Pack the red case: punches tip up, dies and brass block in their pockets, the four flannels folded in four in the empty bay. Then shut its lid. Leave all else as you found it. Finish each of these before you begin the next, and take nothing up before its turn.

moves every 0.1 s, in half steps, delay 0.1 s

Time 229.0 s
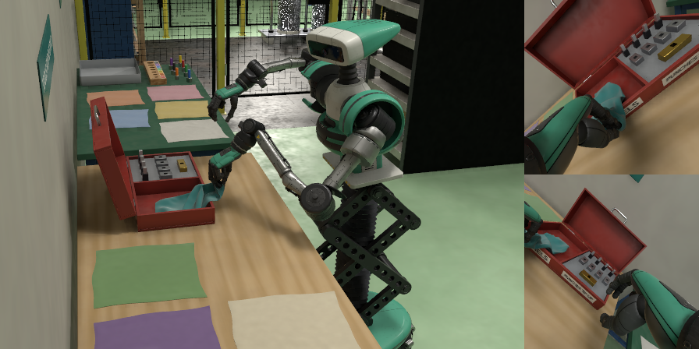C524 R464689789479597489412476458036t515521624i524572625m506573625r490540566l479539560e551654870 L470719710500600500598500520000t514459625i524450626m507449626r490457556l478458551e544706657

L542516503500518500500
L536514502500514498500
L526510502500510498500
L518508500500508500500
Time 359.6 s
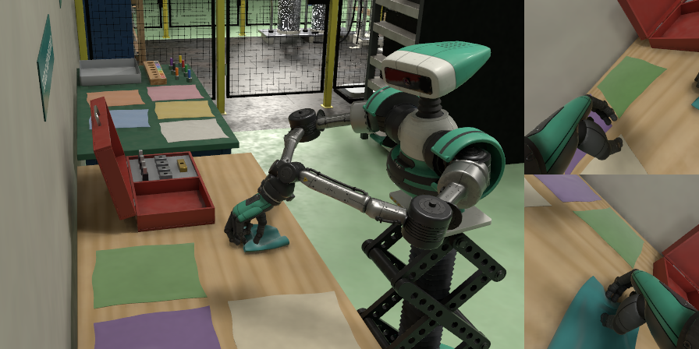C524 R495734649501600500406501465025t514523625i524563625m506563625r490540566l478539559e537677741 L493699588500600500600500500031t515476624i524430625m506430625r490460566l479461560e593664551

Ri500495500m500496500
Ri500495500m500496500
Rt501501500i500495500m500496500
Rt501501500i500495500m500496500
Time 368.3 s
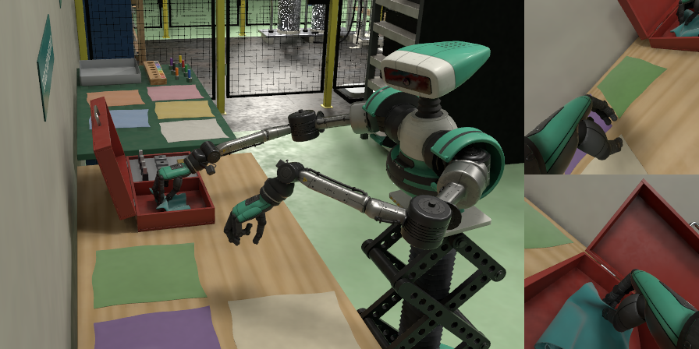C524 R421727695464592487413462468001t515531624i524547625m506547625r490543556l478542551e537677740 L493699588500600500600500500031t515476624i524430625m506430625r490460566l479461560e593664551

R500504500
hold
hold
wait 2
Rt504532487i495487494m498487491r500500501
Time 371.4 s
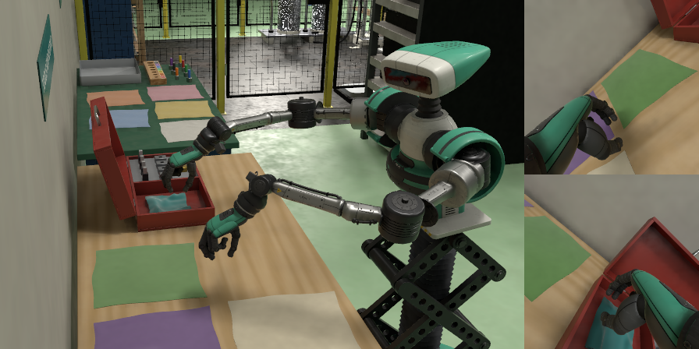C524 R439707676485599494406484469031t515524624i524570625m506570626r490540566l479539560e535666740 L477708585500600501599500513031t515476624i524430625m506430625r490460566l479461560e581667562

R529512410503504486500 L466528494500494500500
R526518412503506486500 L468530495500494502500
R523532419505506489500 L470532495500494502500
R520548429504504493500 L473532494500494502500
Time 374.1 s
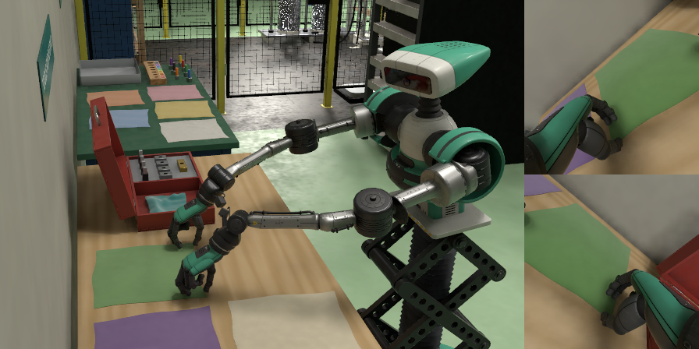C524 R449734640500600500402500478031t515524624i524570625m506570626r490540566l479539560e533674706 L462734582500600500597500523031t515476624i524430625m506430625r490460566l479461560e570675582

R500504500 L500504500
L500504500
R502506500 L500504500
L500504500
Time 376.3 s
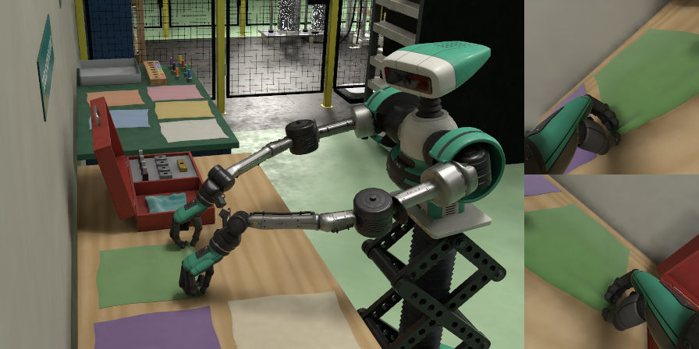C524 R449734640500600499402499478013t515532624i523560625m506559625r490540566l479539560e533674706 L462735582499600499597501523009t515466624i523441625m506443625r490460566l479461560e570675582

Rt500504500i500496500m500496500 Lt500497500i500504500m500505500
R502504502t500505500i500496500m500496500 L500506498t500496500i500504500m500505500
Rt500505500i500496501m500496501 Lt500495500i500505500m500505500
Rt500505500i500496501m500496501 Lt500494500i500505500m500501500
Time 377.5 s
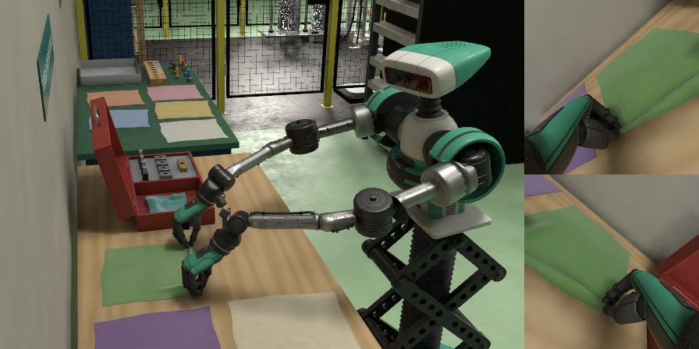C524 R449734640500600500402500478000t516537625i524550626m508551626r490540563l479539557e533674706 L462734582499600499597501523000t516460625i524449626m505454624r490460563l479461557e570675582

Ri496483492l501501498 Lr500500497l501499498
Rr500500497l500500498 L500506498r500500497l500500498
Rr500500497l500500498 Ll500500498
Rm499486492l500500498 Lr500499497l500500498
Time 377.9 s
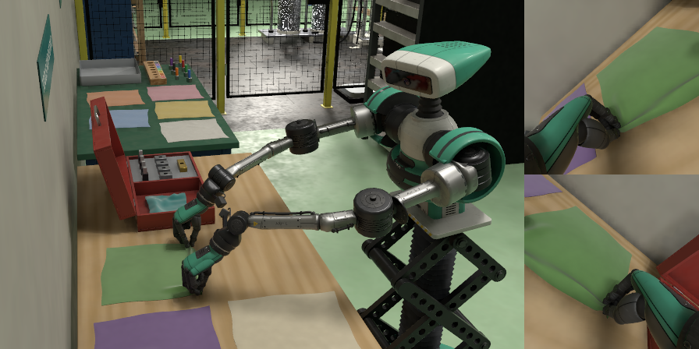C524 R449734640500600499402500478000t515536626i522549625m506549625r490540561l479540555e533674706 L462734582499600499597501523000t516460625i524449626m506453624r490460560l479460555e570675582

Rr500501497l500501498 Ll500499498
Rl500501498
Lr499499499l500499499
Rr499501499l500501499 Lr499499499l500499499
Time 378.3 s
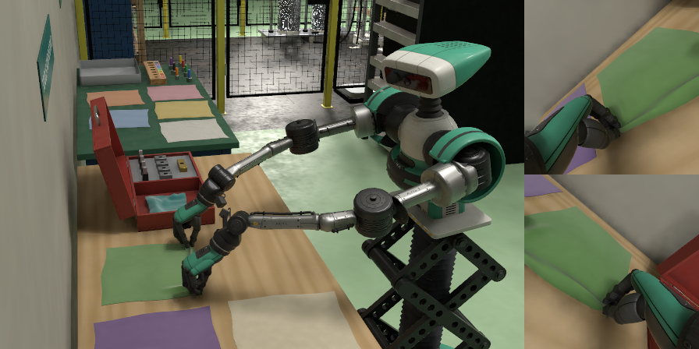C524 R450734640500600499402500478000t515536626i523549625m506548625r490541557l478541552e533674706 L462734582499600499597501523000t516460625i524449626m506453624r490459557l479459552e570675582

hold
Rr499502499 Lr500499499
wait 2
R502498502 L502498500
R503490503 L505490503500500498500r500499500
R507478504 L509478506
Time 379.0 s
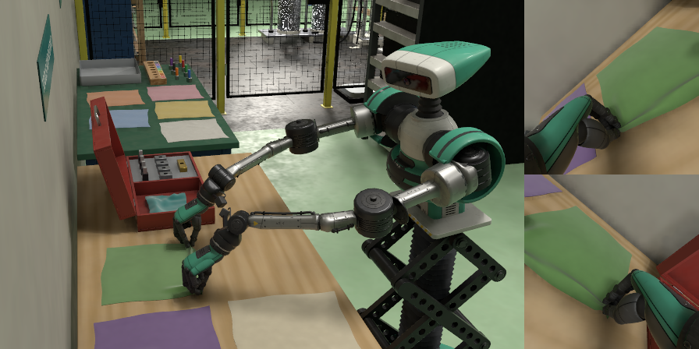C524 R450734640500600500402500478000t515536626i523549625m506548625r490543556l478542551e533674706 L462734583500600499597501523000t517460625i524449626m506453624r490458556l478458551e570675582

R512468503502498500500 L513466507t503468484i495516492m498512492
R516464502 L519460508
R518464504500496500500 L523462509
R519466504 L524468510502500498500i494516493
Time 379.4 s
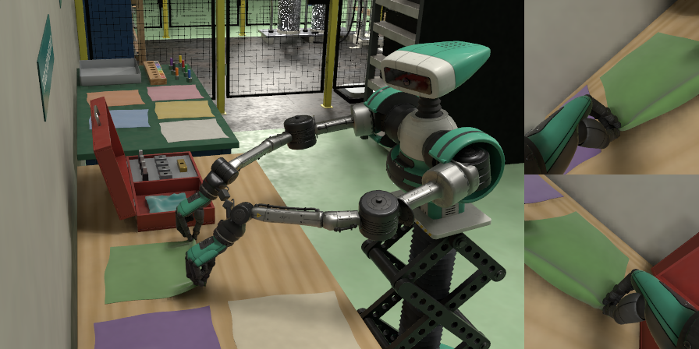C524 R452728641500600501403500477000t515536626i523548625m506548625r490543556l478542551e532672711 L465728584500600499597500523000t517459625i525449626m506454624r490457556l478458551e572674577

R521468507 L524470510502498498500
R521468507500498498500 L524468510
R521470507 L523470507i491514494
R514480503 L516480504
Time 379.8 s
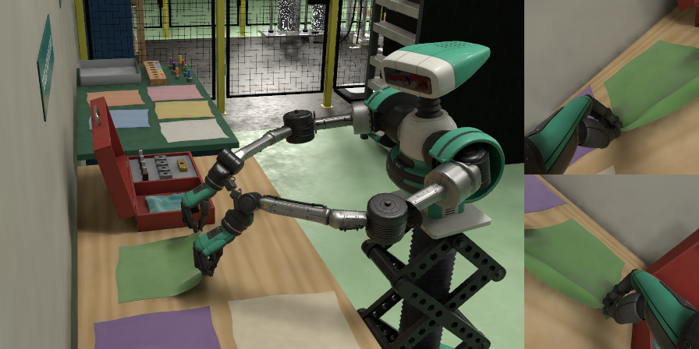C524 R456721642500600500403500476000t515536626i523548625m506548625r490543556l478542551e532669717 L470721586500600500597500524000t518459625i528450625m506456623r490457556l478458551e576673570

L508492502i494516492
Li501520491
Lm499508496
R500500502
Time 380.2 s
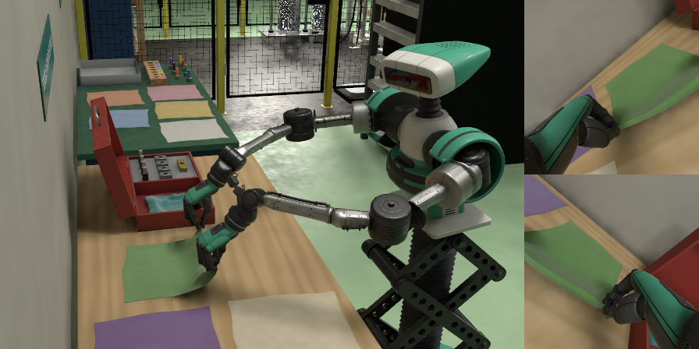C524 R457720642501600500403501476000t515536626i523548625m506548625r490543556l478542551e531668718 L471720586500600500597500524000t520456624i520445627m505461619r490457556l478458551e577672568

Lm500502499
hold
hold
R500498500
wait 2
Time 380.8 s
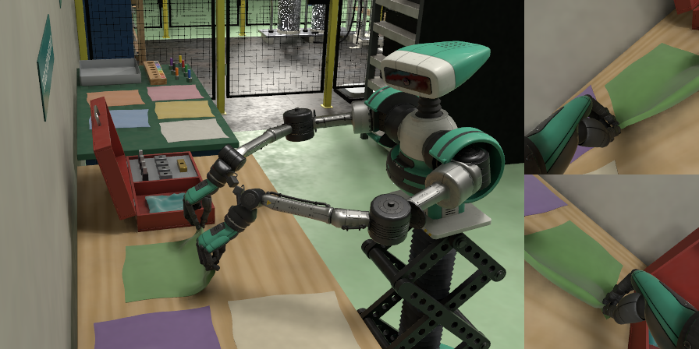C524 R457720642501600501403501476000t515536626i523548625m506548625r490543556l478542551e531668719 L471720586500600500597500524000t521456624i521444627m505465617r490457556l478458551e577672568

R509492504 L509492504
R519482506 L519484506500498500500
R531470509500498502500 L533472510
R539462511 L541464511498498500500
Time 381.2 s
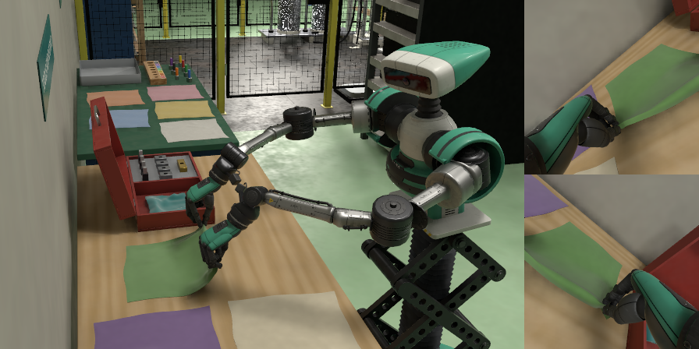C524 R460718643501600500403501476000t515536626i523548625m506548625r490543556l478542551e531668720 L473718587500600500597500525000t521456624i521444627m505465617r490457556l478458551e578672567

R544458512 L546460515e524482468
R544458512500498500500 L546460515500498500500
R544460514 L546462515
R542460514500498500500 L544462514500498498500
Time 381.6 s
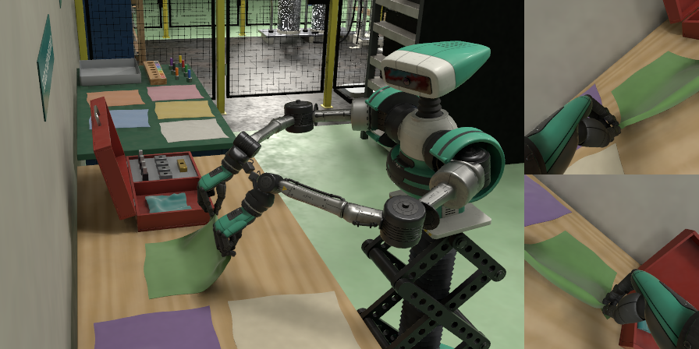C524 R468710646499600500403499474000t515536626i523548625m506548625r490543556l478542551e532665728 L482710590499600500596501526000t521456624i521444627m505465617r490457556l478458551e583669561

R542458512 L544460514
R542458512 L544460514
R544460512 L546462515
R544460514 L544460514
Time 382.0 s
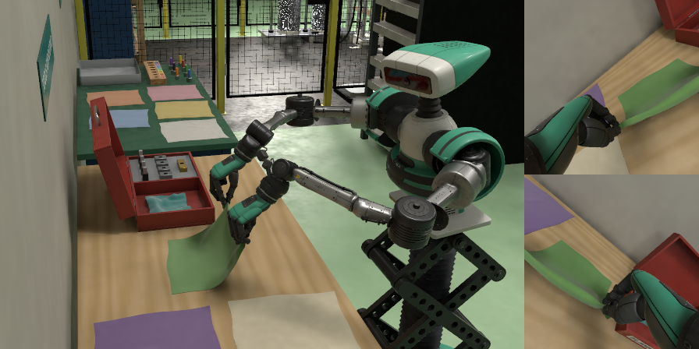C524 R476703648499600500404499474000t515536626i523548625m506548625r490543556l478542551e533662735 L490703593500600500596500527000t521456624i521444627m505465617r490457556l478458551e587667556

R544460514 L544460514
R544460514 L544460514
R542462514 L544460512e516480485
R544462512 L544460514e516478485
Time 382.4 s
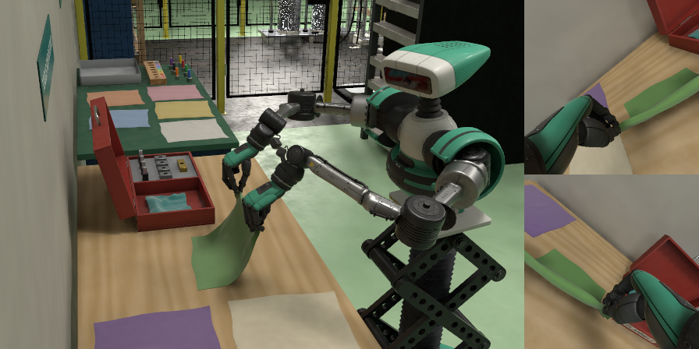C524 R486694651499600500404499474000t515536626i523548625m506548625r490543556l478542551e534659740 L500694596500600500596500527000t521456624i522444627m505465617r490457556l478458551e591665553

R542460512 L544462512
R542458512 L544460514
R542460514 L544460514
R544460514 L544458514
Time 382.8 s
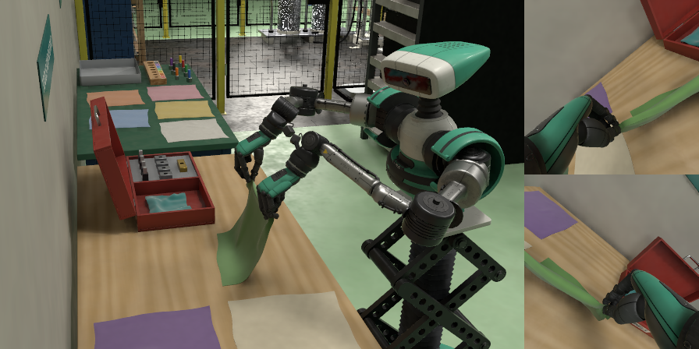C524 R494686654499600500404499474000t515536626i523548625m506548625r490543556l478542551e535656743 L509686599500600500596500527000t521456624i522444627m505465617r490457556l478458551e594661550

R542458514 L542458514
R542460514 L542460514
R542460512 L542460514
R542460514 L542458512
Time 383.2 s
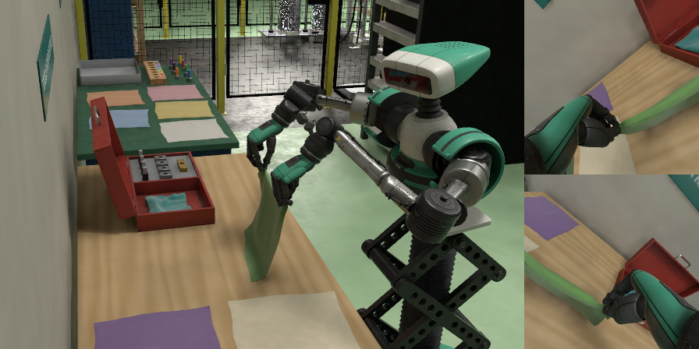C524 R503678657499600500404499474000t515536626i523548625m506548625r490543556l478542551e537653746 L518678602500600500596500527000t521456624i522444627m505465617r490457556l478458551e596659549

R542458514 L542458512
R540458513 L542458514
R537462510 L536462512
R531466509 L531466509
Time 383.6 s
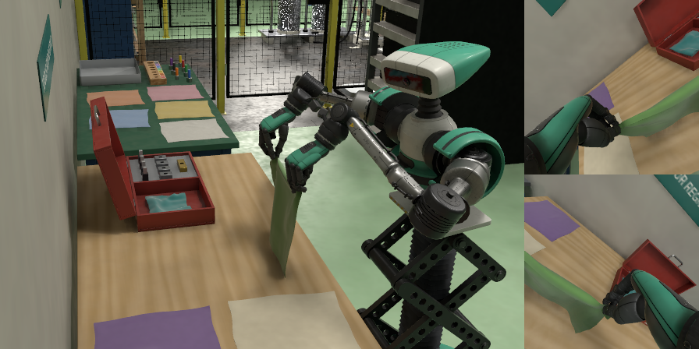C524 R511669660499600500404499474000t515536626i523548625m506548625r490543556l478542551e538649748 L526670604500600500596500527000t521456624i522444627m505465617r490457556l478458551e597655548

R525470506 L525470506
R521474505 L521476505e504482499
R516482504 L518480504
R512486503 L512486503
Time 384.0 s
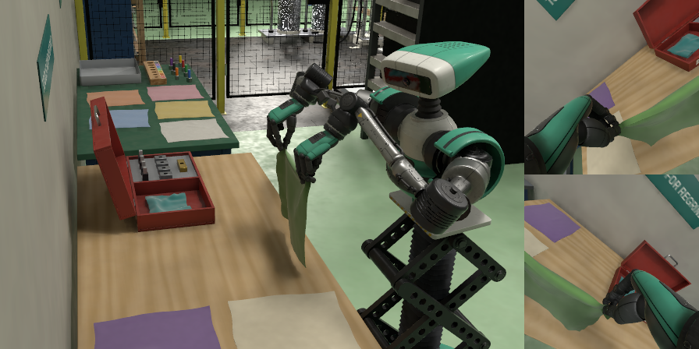C524 R516664661499600500404499474000t515536626i523548625m506548625r490543556l478542551e538646748 L531665606500600500596500527000t521456624i522444627m505465617r490457556l478458551e598652548

L505492503
hold
R500500500
hold
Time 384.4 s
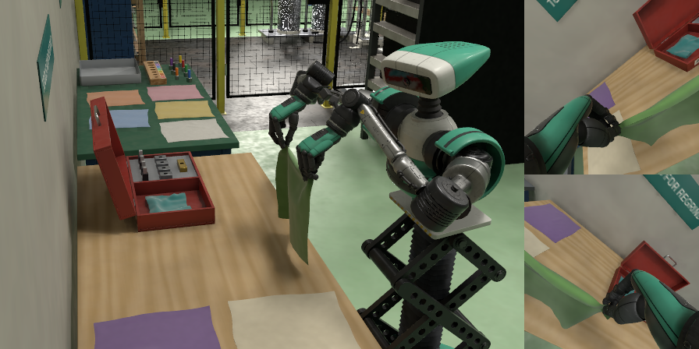C524 R517663661499600500404499474000t515536626i523548625m506548625r490543556l478542551e538646748 L532663606500600500596500527000t521456624i522444627m505465617r490457556l478458551e598651548

R502498500498500500500
hold
R500500500
hold
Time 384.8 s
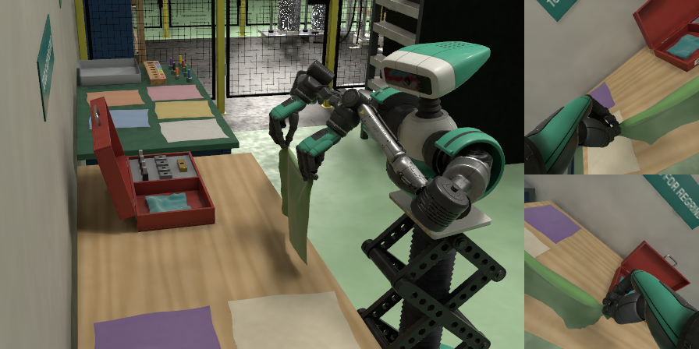C524 R517662661500600500404499474000t515536626i523548625m506548625r490543556l478542551e539646749 L532663606500600500596500527000t521456624i522444627m505465617r490457556l478458551e598651548

hold
hold
hold
hold
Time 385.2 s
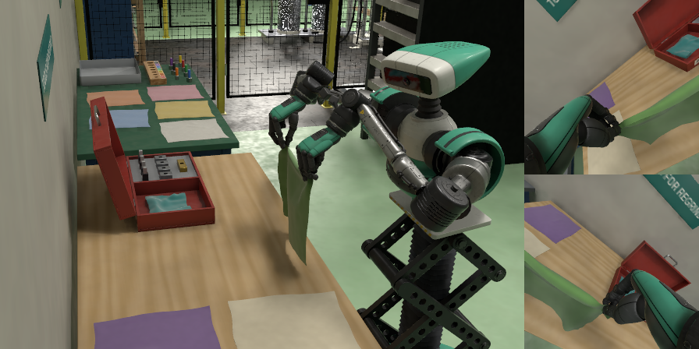C524 R517663661500600500404500474000t515536626i523548625m506548625r490543556l478542551e539646748 L532663606500600500596500527000t521456624i522444627m505465617r490457556l478458551e598651548

hold
hold
hold
hold
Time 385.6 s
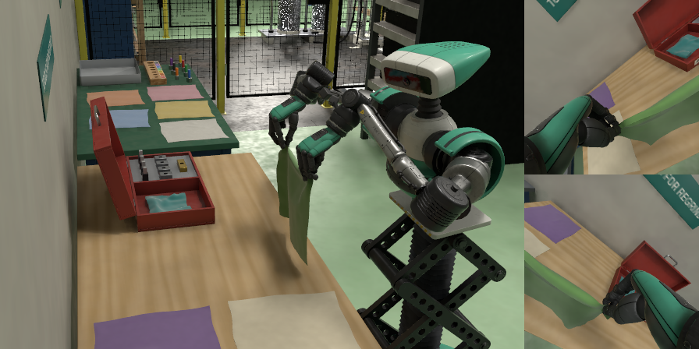C524 R517663661500600500404500474000t515536626i523548625m506548625r490543556l478542551e539646748 L532663606500600500596500527000t521456624i522444627m505465617r490457556l478458551e598651548

hold
hold
hold
hold
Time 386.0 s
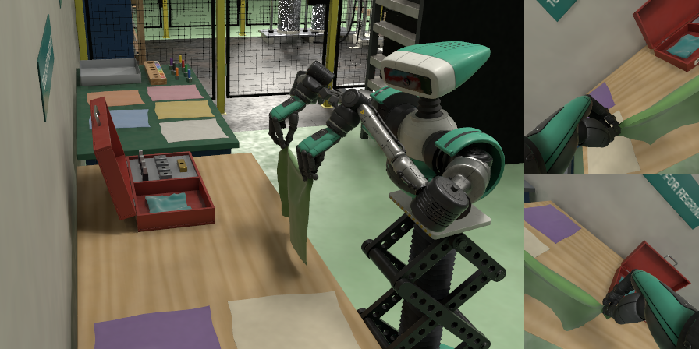C524 R517663661500600500404499474000t515536626i523548625m506548625r490543556l478542551e538646748 L532663606500600500596500527000t521456624i522444627m505465617r490457556l478458551e598651548

hold
hold
hold
hold
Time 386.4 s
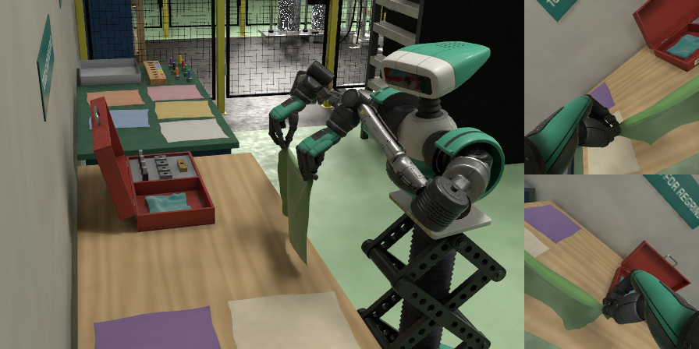C524 R517663661500600500404499474000t515536626i523548625m506548625r490543556l478542551e538646748 L532663606500600500596500527000t521456624i522444627m505465617r490457556l478458551e598651548

hold
hold
hold
hold
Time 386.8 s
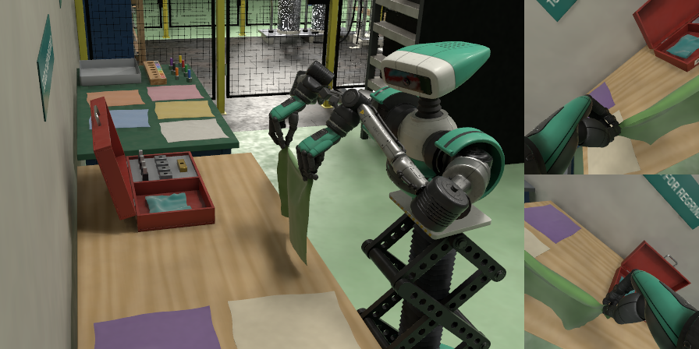C524 R517663661500600500404499474000t515536626i523548625m506548625r490543556l478542551e539646748 L532663606500600500596500527000t521456624i522444627m505465617r490457556l478458551e598651548

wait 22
R496508499 L498508500
R492518498 L494518499
R486532497 L487532495
R482540496 L483540494
R479544495 L479544493
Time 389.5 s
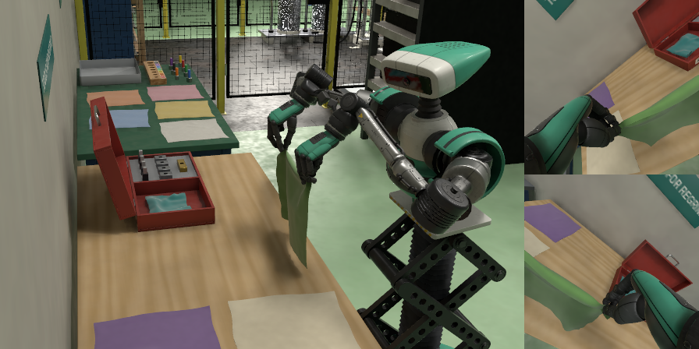C524 R516666661500600500404500474000t515536626i523548625m506548625r490543556l478542551e538647749 L531666606500600500596500527000t521456624i522444627m505465617r490457556l478458551e598653547

R475542492 L475542494
R473540494500500500500 L473542492
R471540493 L471540491
R469538493 L469538491
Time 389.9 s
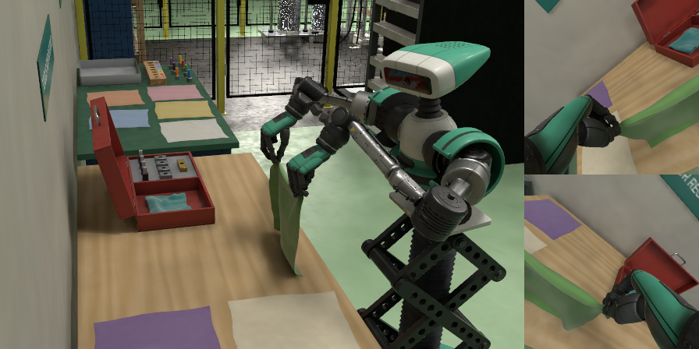C524 R511675659500600500404500473000t515536626i523548625m506548625r490543556l478542551e538651749 L526675604500600500596500527000t521456624i522444627m505465617r490457556l478458551e598657547

R469538491500500500500 L469536493
R467536490 L469536493
R467536490 L467534492500502502500
R465534492 L465534490
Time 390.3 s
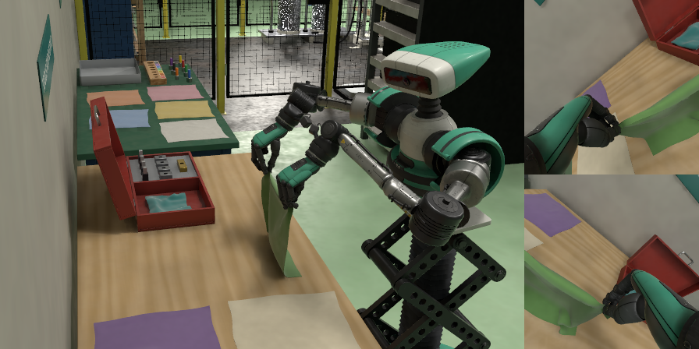C524 R505682658500600500404500474000t515536626i523548625m506548625r490543556l478542551e537655748 L520682603500600500596500527000t521456624i522444627m505465617r490457556l478458551e597660548

R465534492 L463532490
R463532492 L463532490e493506505
R463532490 L465532490
R463530490 L463530490
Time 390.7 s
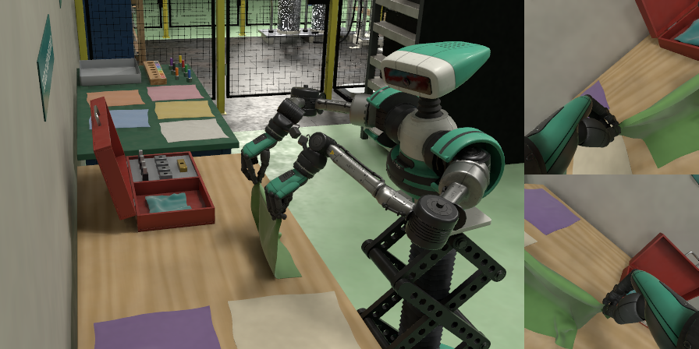C524 R497690656500600500404500473000t515536626i523548625m506548625r490543556l478542551e536658746 L512690600500600500597500526000t521456624i522444627m505465617r490457556l478458551e596663549

R463530490 L463530492
R463530492 L461528489
R461530489 L463530492
R461528489 L461528489
